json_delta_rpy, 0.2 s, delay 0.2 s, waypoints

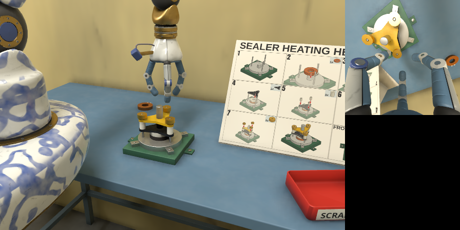R 438 -141 138, -1 0 -100, 88 48 -1, 55, tips 0 -43 147, 28 16 147, -28 16 147. Base. Camera -280 -458 404, 85 35 -39, 38 -92 0

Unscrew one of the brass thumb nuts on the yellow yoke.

{"arm": {"position": {"x": 1.6, "y": 0.0, "z": -3.2}, "rotation": {"roll": 0.0, "pitch": -0.5, "yaw": -0.1}, "grip": 0.20, "thumb": {"thumb_x": 0.0, "thumb_y": 21.0, "thumb_z": -0.1}, "index": {"index_x": -9.0, "index_y": -4.7, "index_z": -0.9}, "middle": {"middle_x": 9.0, "middle_y": -4.7, "middle_z": -0.9}}, "base": {"forward": -0.3, "left": -0.3, "turn_left": 0.0}}
